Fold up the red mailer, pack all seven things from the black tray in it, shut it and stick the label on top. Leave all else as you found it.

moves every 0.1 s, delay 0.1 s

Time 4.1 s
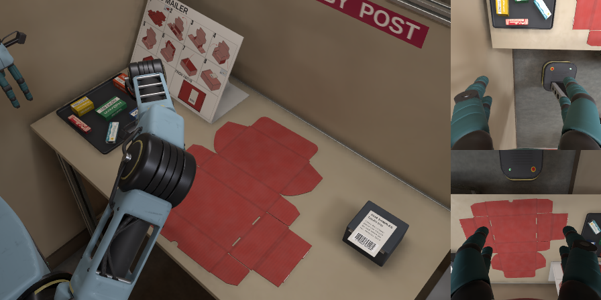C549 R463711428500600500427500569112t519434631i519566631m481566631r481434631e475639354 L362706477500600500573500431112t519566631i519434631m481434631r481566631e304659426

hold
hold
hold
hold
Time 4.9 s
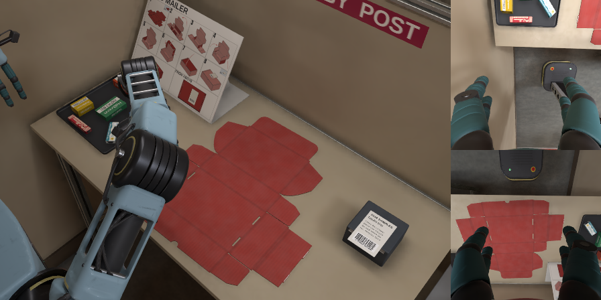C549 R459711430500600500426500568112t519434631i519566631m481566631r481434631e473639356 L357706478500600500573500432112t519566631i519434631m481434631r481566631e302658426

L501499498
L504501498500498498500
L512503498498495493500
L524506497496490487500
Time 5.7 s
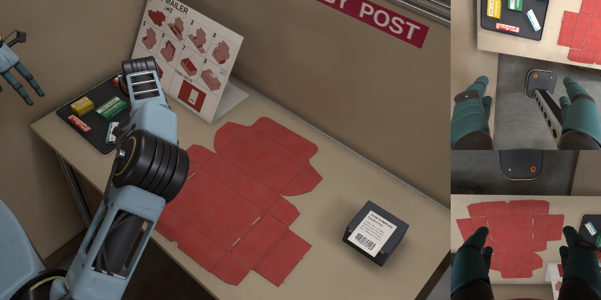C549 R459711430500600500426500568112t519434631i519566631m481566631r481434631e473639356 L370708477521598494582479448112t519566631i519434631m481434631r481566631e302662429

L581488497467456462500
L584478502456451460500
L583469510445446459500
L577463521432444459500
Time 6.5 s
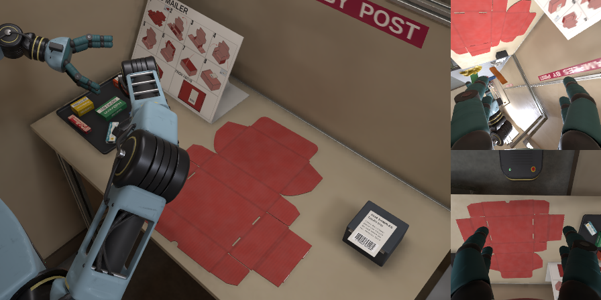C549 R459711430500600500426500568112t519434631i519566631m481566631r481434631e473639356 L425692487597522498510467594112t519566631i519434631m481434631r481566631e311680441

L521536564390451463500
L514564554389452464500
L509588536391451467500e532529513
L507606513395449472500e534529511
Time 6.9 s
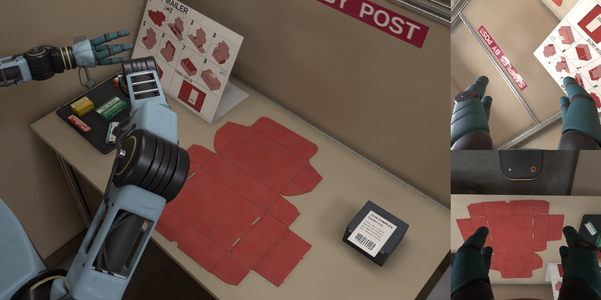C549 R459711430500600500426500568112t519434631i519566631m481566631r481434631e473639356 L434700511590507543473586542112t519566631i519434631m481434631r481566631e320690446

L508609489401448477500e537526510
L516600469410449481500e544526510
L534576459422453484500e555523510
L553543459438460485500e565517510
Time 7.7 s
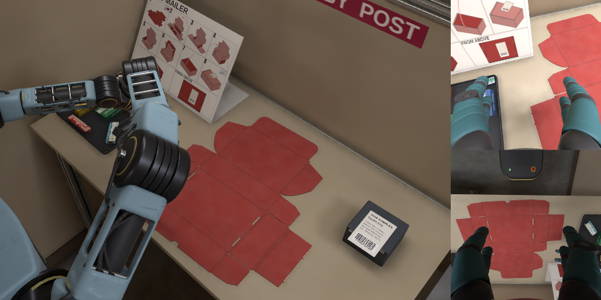C549 R459711430500600500426500568112t519434631i519566631m481566631r481434631e473639356 L457750498554575538557501418112t519566631i519434631m481434631r481566631e355704452

L540489470481486496500e542495496
L531490475486489497500e533494496
L521492482490493499500e523495496
L512495489495496499500e514497498
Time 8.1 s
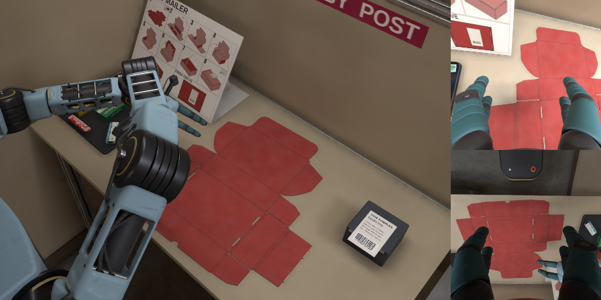C549 R459711430500600500426500568112t519434631i519566631m481566631r481434631e473639356 L473747487552581528571477434112t519566631i519434631m481434631r481566631e370702451

hold
hold
L499498498500500500500
L499499499
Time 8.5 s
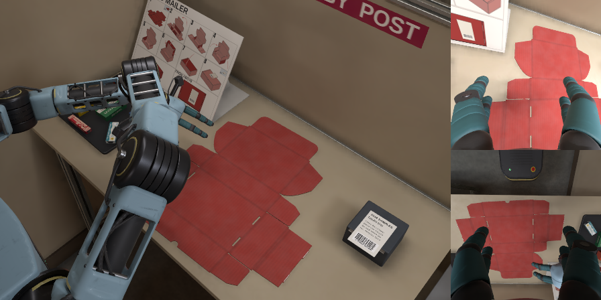C549 R459711430500600500426500568112t519434631i519566631m481566631r481434631e473639356 L476746485551582526573474437112t519566631i519434631m481434631r481566631e373701451

hold
hold
R496503499501497504500
R490507500503493510500 L500499498
R481513500507487518500e521513496
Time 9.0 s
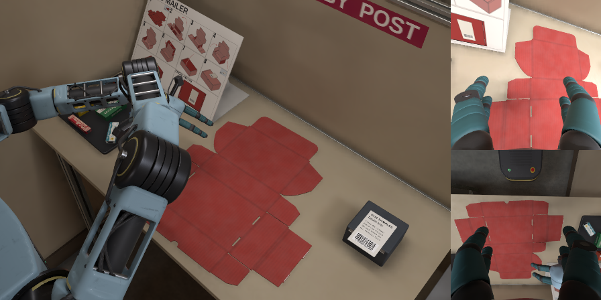C549 R458712430498600500425498566112t519434631i519566631m481566631r481434631e473639356 L476746485551582526573474437112t519566631i519434631m481434631r481566631e373701451

R473515502512483527500e530519492
R466513503519479534500e539526487
R464506506527479539500e547537481
R468496508536483541500e552546474
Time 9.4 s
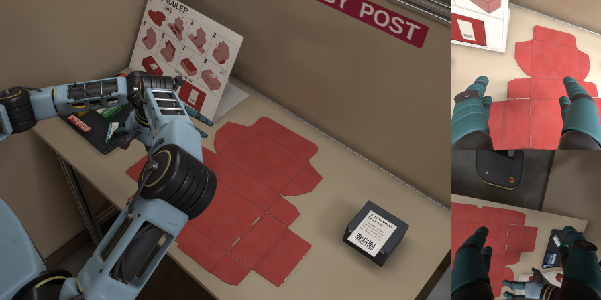C549 R447717432464593512419463546112t519434631i519566631m481566631r481434631e482645353 L476746485551582526573474437112t519566631i519434631m481434631r481566631e373701451

R481486511545490539500e553555465
R502478512551501533500e550559455
R527476510553513524500e545563443
R553481505549525513500e537563434
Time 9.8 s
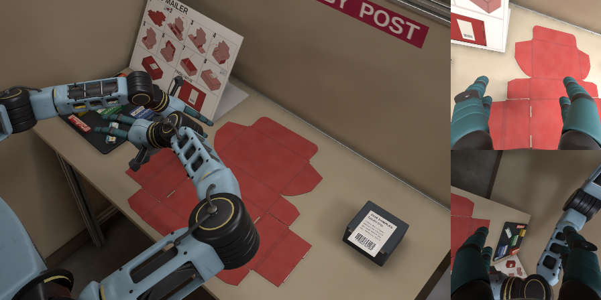C549 R441711437429552547443418503112t519434631i519566631m481566631r481434631e500661342 L476746485551582526573474437112t519566631i519434631m481434631r481566631e373701451

R576494495542535501500e526561429
R592510482531542490500e516553424
R599527466517544480500e506543421
R597541451503543474500e497533424
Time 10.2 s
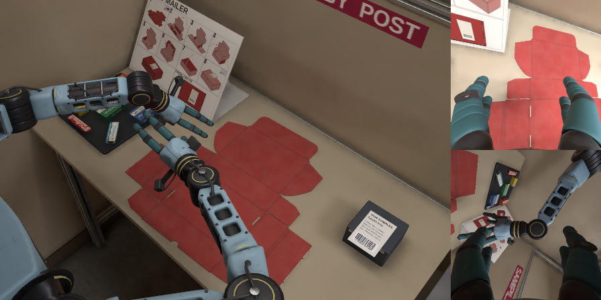C549 R464708437451520585442420485112t519434631i519566631m481566631r481434631e510681318 L476746484551582526573474437112t519566631i519434631m481434631r481566631e373701450

R586549438491537470500e491521429
R572551430482531470500e487510437
R556548428477523472500e485503446
R542542432475517476500e486496457
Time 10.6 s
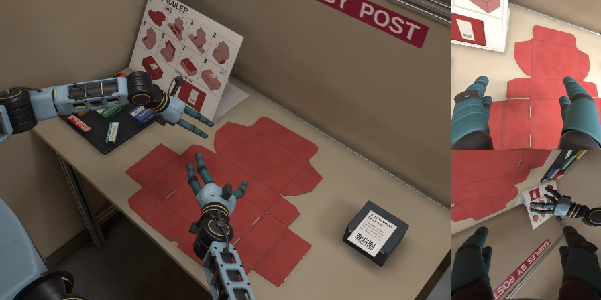C549 R499726414508534594418449526112t519434631i519566631m481566631r481434631e508690291 L476746484551582526573474437112t519566631i519434631m481434631r481566631e373701451

R529533442477511481500e488494468
R518524456481507487500e491495478
R509514472488504492500
hold
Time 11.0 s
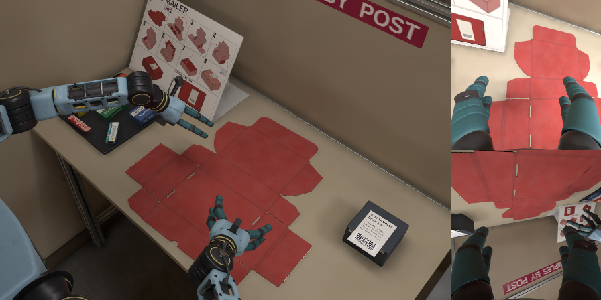C549 R510737394529553580414477546112t519434631i519566631m481566631r481434631e503688278 L476746484551582526573474437112t519566631i519434631m481434631r481566631e374701450

hold
hold
R499499500499500500500
hold
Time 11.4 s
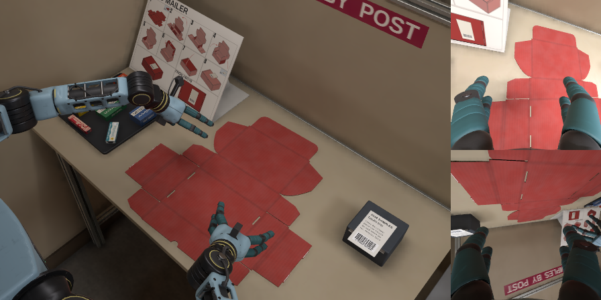C549 R510738392531555578414480548112t519434631i519566631m481566631r481434631e502688276 L476746484551582526573474437112t519566631i519434631m481434631r481566631e374701450

R503501504498501501500t500501500i500499500m500499500r500501500 Lt500495500i500505500m500505500r500495500
R517505521495502504500t500505502i500493503m500493503r500507503 L498501500
R532509540491503509500t500504500i500496500m500496500r500504500 L498502500t500489500i500511500m500511500r500489500
R542510554488504511500t500508502i500487503m500487503r500513503 L499504500t500489500i500512500m500512500r500489500
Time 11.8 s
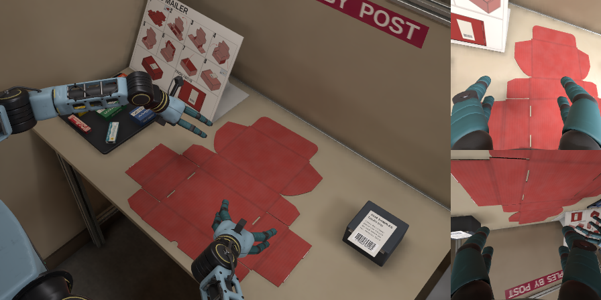C549 R514740396530559575416480550110t519437632i519563632m481563632r481437632e503689279 L476746484551582526573474437107t519561631i519438631m481438631r481562631e374701450

R545510559486504512500t500502499i500499499m500499499r500501499 L499505500t500496501i500507502m500507502r500493502
R545510559486505512500t500499500r500499500 L499509499t500486502i500523502m500523502r500477502
R542511556487505512500t500506501i500491501m500491501r500509501e502501581 L498515499501500500500t500496499i500503499m500503499r500497499
R536518549489504511500t500502499i500499498m500499498r500501498e494503578 L498526498t500495499i500502499m500502499r500498499
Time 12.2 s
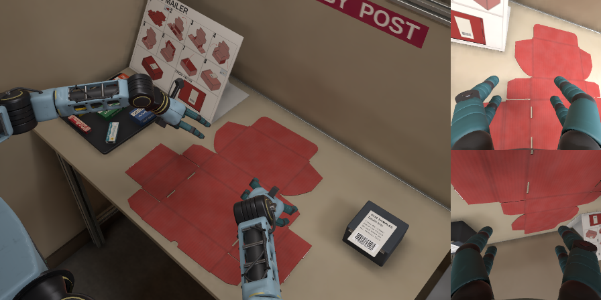C549 R531745417523574563422476558104t519439632i519559632m481559632r481441633e509692303 L476749484551582526574474437078t519549633i519454633m481454633r481546633e373702450

R529529539491503508500t500509501i500487502m500487502r500513502 L498535499t500492499i500512498m500512498r500488498
R518547523495502504500t500498498i500504498m500504498r500496498 L498541499t500499500i500500499m500500499r500500499
R508557509 L499539499t500490500i500514499m500514499r500487499
R502543500 L499526498t500503499i500494499m500494499r500506499
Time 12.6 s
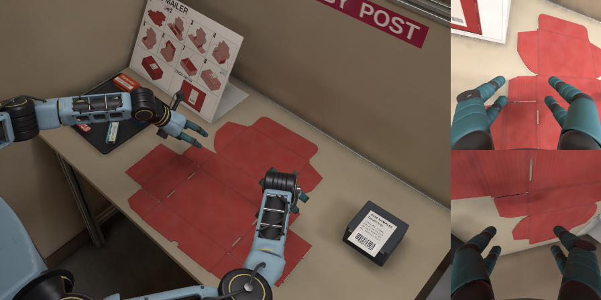C549 R540757429517582554426474562092t519445632i519553633m481553633r481447633e506695327 L476762484551582526573474437068t519543632i519459632m481459632r481541632e374706448

R499521498500501499500 L499511498
hold
hold
R499500499
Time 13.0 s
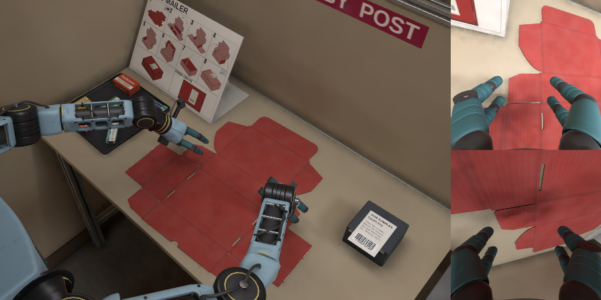C549 R540766429518582554426474563099t519442631i519558631m481558631r481442631e503700330 L476766484551582526573474437074t519545631i519455631m481455631r481545631e375709446

hold
hold
R499499498
L498498498
hold
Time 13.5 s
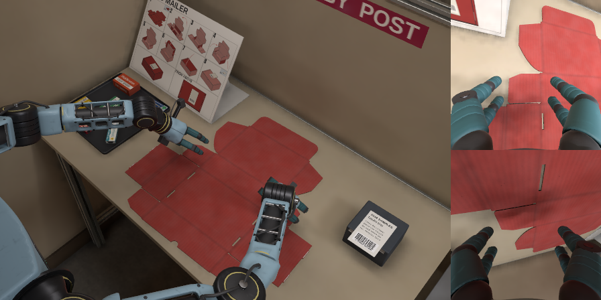C549 R540766429518582554426475563100t519442631i519558631m481558631r481442631e503700330 L476766484551582526574474437075t519546631i519454631m481454631r481546631e375709446

hold
hold
R499507497 L500508499
R500515495500501500500 L501516498500501500500
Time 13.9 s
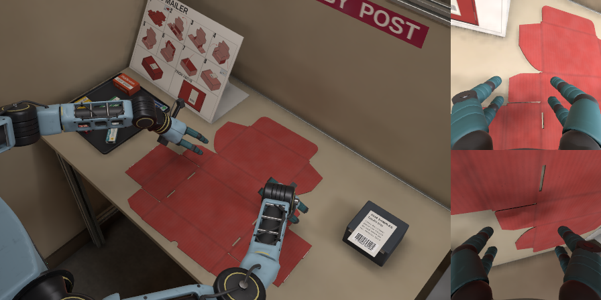C549 R540766429518582554426475563100t519442631i519558631m481558631r481442631e504700330 L476766484551582526574474437075t519546631i519454631m481454631r481546631e375709447

R500519495 L501519498
R499516497 L500516497
R494510497 L498510493
R489504496 L497504489
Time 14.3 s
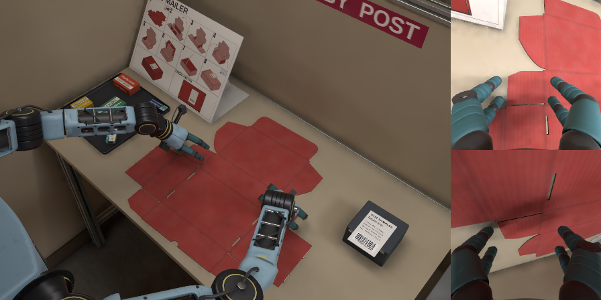C549 R541772428518582554427475564100t518442631i519558631m481558631r481442631e502703331 L476772484551582526573475437075t519546631i519454631m481454631r481546631e377711445

R485502492 L494504486e493501502
R485502488t501501501 L491503485
R482502482e508496479 L485503481
R478502477t502501501 L480503478m500498501
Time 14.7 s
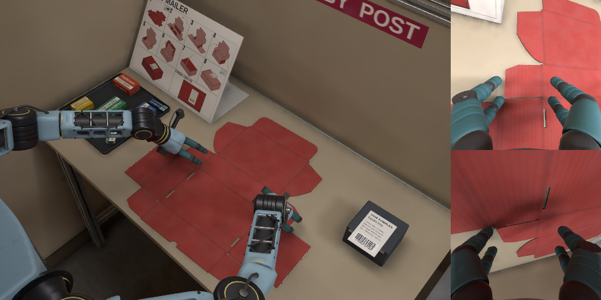C549 R536772425519582554427476563100t517442631i519558631m481558631r481442631e503703327 L474772479551582527573475436075t519546631i519454631m481455631r481546631e374711446

R475502473500501501500 L476503475498501499500
R473502472 L476503474
R474502472501501502500t502500500 L475503474498501500500m500497500
R474502473501501502500t502500500 L476504474m500496500
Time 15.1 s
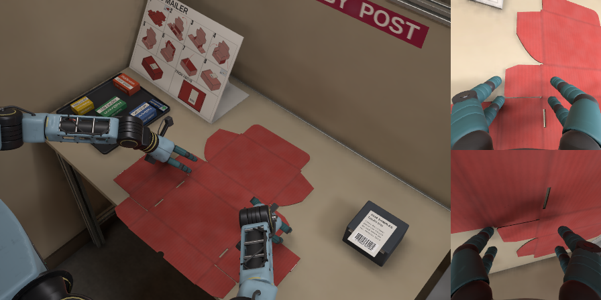C549 R528772416520582553427476564099t518442631i519558631m481558631r481442631e506701317 L467772471552582526572475435075t519546631i519454631m481456631r481546631e364713447

R474502473 L476504474
R474503473500501502500 L476504474499501500500m500495500e476500501
R474503472 L476503474
R475503473500501502500 L476503475
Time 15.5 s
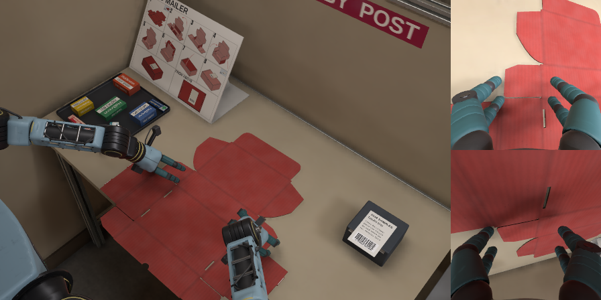C549 R519772407520582554428476565099t518442631i519558631m481558631r481442631e507701307 L458772462552582526571475435075t519546631i519454631m481455631r481546631e356713447

R478503477 L480503479m500495500
R484502483 L485504484
R490502491t502499499
Rt502499499 L495504495498500500500
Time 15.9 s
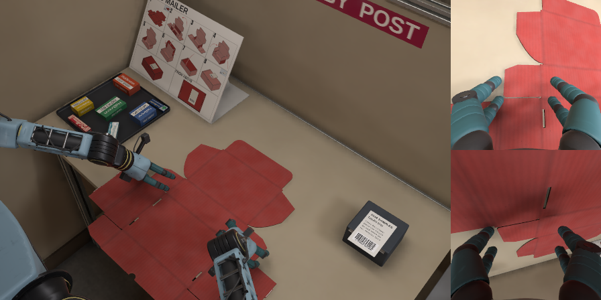C549 R512772400520582553428476565099t518443632i519558631m481558631r481442631e507701300 L452772456552582526571475434075t519546631i519454631m481454631r481546631e349713447

hold
Rt502499500
R498502498t502499500
R499501499 L498503499
R499498501501502501500 L500499502m500495499
R501492503 L502493505499500499500
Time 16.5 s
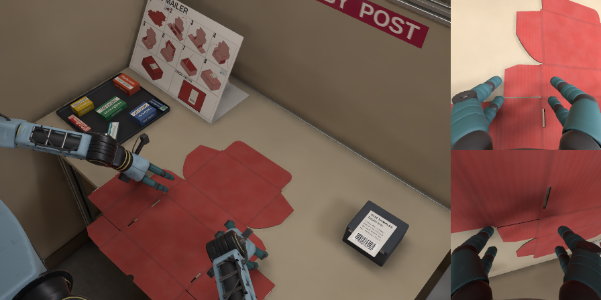C549 R512772400520582553428476565099t519442631i519558631m481558631r481442631e506700299 L452772455552582525571475434075t519546631i519454631m481454631r481546631e348713447

R503482504t501499500 L502483508
R502474503501498500500t500499500 L502475510498501498500t500496500i500504500m500504500r500496500
R481479500504486494500t498500500e502490492 L505478516488501490500m500506500e491486505
R456490498507473488500e499496488 L509487522477502481500t500494500i500505500r500495500
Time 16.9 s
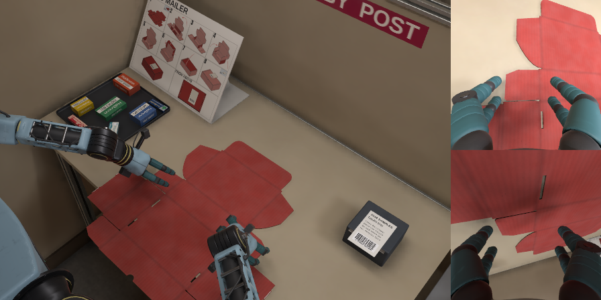C549 R513768401520582553429475566100t520441631i519558631m481558631r481442631e507699299 L453769457552582524571474434075t519546631i519454631m481450630r481546631e348711448

R437499497510464484500e497501487 L512493529469501473500t500495500i500505500m500506500r500495500
R431502498511460484500 L513494533467500470500t500494500i500505500m500511500r500495500
R430503498512459484500 L515495536467500469500t500495500i500505500m500506500r500495500
R431504498511461484500 L516496537469500470500t500495500i500505500m500506500r500495500
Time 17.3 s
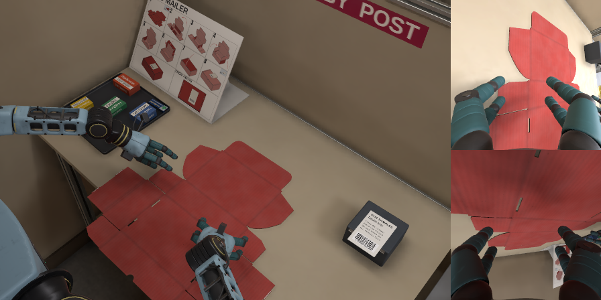C549 R495765401510573567406484532100t518442631i519558631m481558631r481442631e506698294 L457764466572569497558437447061t519538631i519461631m481459631r481540631e345709449

R431509500509469488500 L521500539476499476500i500505500m500505500r500495500
R435513503506480492500 L524504539485499483500t500497500i500505500m500506500r500495500
R455511503503490496500 L519505526493499491500t500491499i500513498m500514498r500486498
R478506501 L510504511t500497500i500504500m500504500r500496500
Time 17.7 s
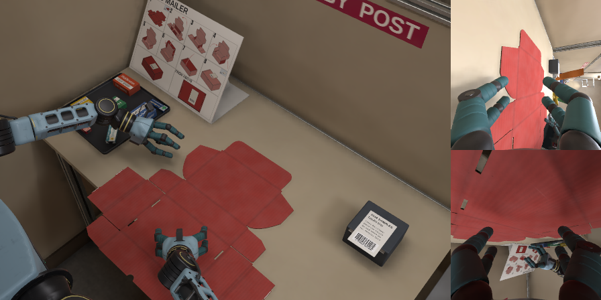C549 R470767402493565575400499492100t518442631i519558631m481558631r481442631e505704296 L465763480588541479535411472051t519533631i519466631m481466631r481534631e360719444

Lt500502500i500498500m500498500r500501500
Lt500505501
Lm500496501
hold
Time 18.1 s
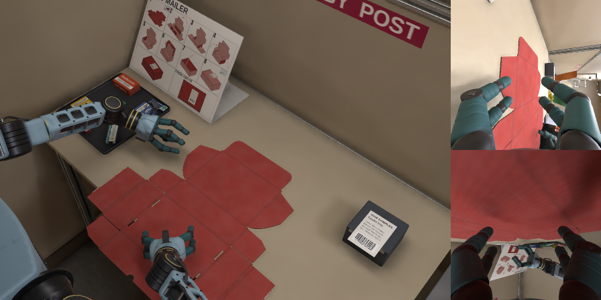C549 R464769402492565576401501488100t518442631i519558631m481558631r481442631e503707298 L467764482590538478532409474047t519532631i519469631m481469630r481531631e367718443

R500500500
L500500499
R499500500
hold
R500500500
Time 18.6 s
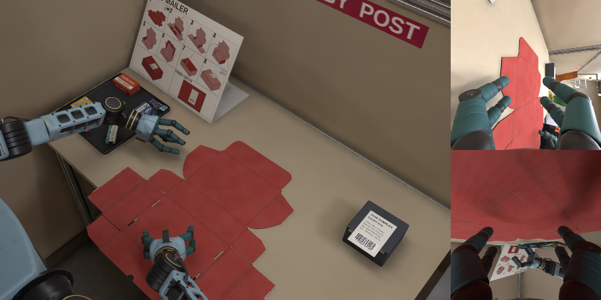C549 R465769403492565576401501488100t518442631i519558631m481558631r481442631e504707298 L468764483590538478532409474050t519533631i519467631m481467631r481532631e367719443

hold
hold
hold
R500507500500501500500
R500514500500502500500
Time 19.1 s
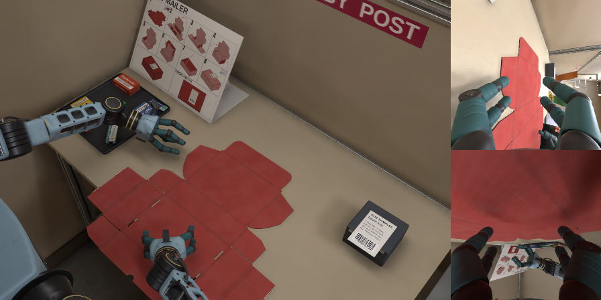C549 R465769403492565576401501488100t518442631i519558631m481558631r481442631e504707298 L468764483590538478532409474050t519533631i519467631m481467631r481532631e367719443

R500516500
R499513499501501499500
R498507498505500496500
R496503496510500491500
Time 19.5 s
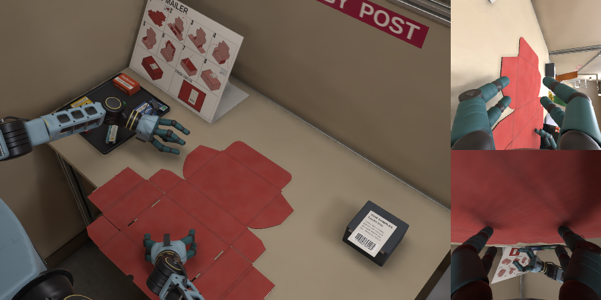C549 R465774403493564576400501490100t518441631i519558631m481558631r481442631e502710298 L468764483590538478532409474050t519533631i519467631m481467631r481532631e367719443

R495500494514500487500
R495500494515500485500 L500501499
R495500494515500485500t501501501 L502506500
R496500495513500487500 L505511500
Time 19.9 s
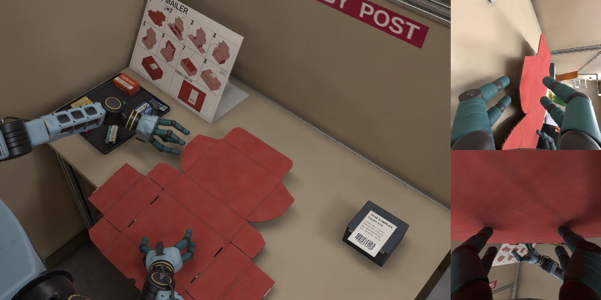C549 R464774402501552585402517491100t518441631i519558631m481558631r481442631e497716293 L468765483590538478532409474050t519533631i519467631m481467631r481532631e367719443

R497500496509500491500 L507510497
L510505492
L516502485
L522500479
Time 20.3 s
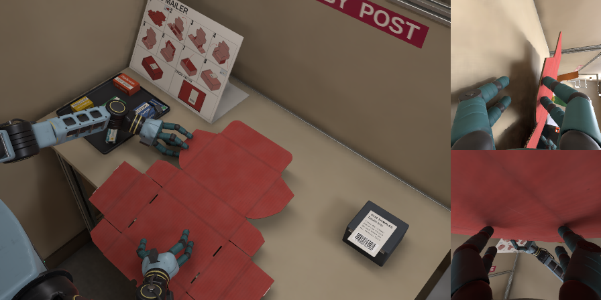C549 R463773401505543590404526493100t519442632i519558631m481558631r481442631e493720289 L470768482590538478532409474050t519533631i519467631m481467631r481532631e372719441

Ri500501500 L528499474
L529499473
L525499476
R501502500499501500500 L518499481500501500500t500495500i500505500m500505500r500496500
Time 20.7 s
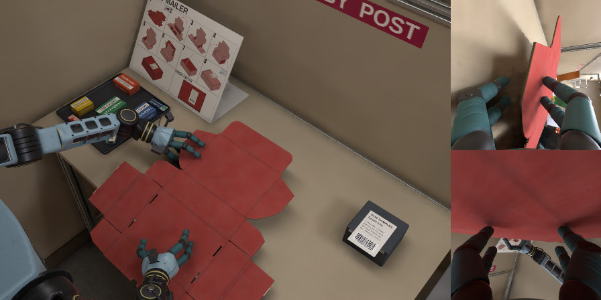C549 R463773401505543590404527493100t519442632i519558631m481558631r481442631e493720289 L480768472590538478532409474050t519533631i519467631m481467631r481533631e375720439

R503503503492501506500 L508492488504503497500t500490498i500515497m500516497r500485497
R505504505484500514500 L500485493508506493500t500479494i500531491m500531490r500469490
R506505506480500518500 L493479494513510488500t500471489i500541481m500541480r500458481
R505508506480500517500 L489477492517514484500t500480493i500529487m500528487r500471487
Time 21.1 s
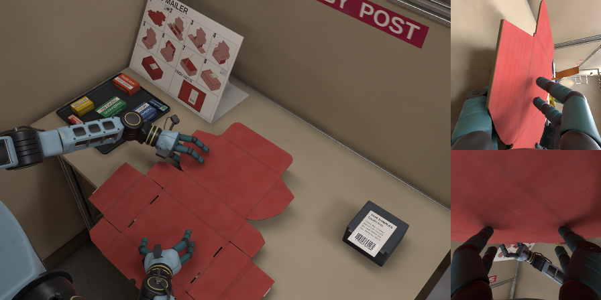C549 R464774402502550587402518492101t518442631i519558631m481558631r481442631e496718291 L483766468590536477529409469027t519523629i519480629m481481629r481520629e375721438

R504507504487500512500t501501500 L485473486522518481500t500489498i500514495m500516494r500485495e482505502
R502507502493500507500t502502500i500500501 L480468481527520478500t500511507i500482509m500487506r500517508
Rt502503500 L475466474531520476500t500513507i500479509m500486505r500522509
Rt503503501i500499501 L471466467533519474500t500515506i500478507m500485504r500525508
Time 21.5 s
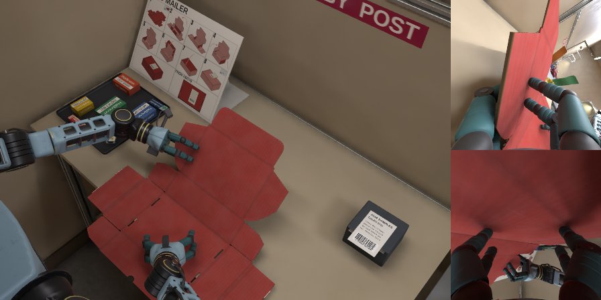C549 R465774403494564577400502491103t516440630i519559631m481558631r481442631e501712297 L478755463591521465496420440009t519514629i519489628m481485630r481509627e369724438

R500506500t503503501 L466471462535517474500t500505501i500484504m500491502r500509502
Ri500498500 L462476457537515475500t500499500i500491502m500496501r500500499
Rt504504501 L459485453539511476500t500497499i500496501m500500499r500496499
L458494451540508478500t500500499i500498499m500501499r500499499e447509478
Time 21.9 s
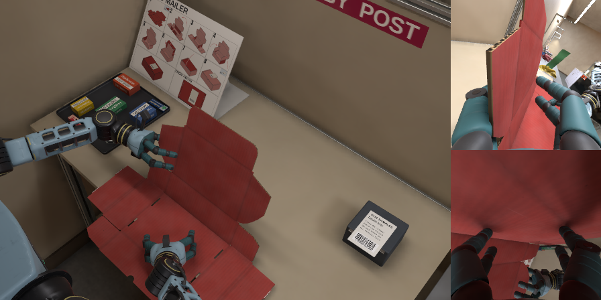C549 R465774403494564576400502490103t516440630i519559631m481558631r481442631e501711298 L465745449589511455463460416037t519522632i519469634m481471633r481523632e354729435

Ri500497501 L460503451538506481500i500501499m500503499e449506476
Rt504505502 L462510453536504484500t500503500m500503499r500502500e453503474
Rt505505502 L466517457532503487500t500502500i500503499m500504499e459503472
Ri500496501 L470521462529501489500i500504498m500505498e464502471
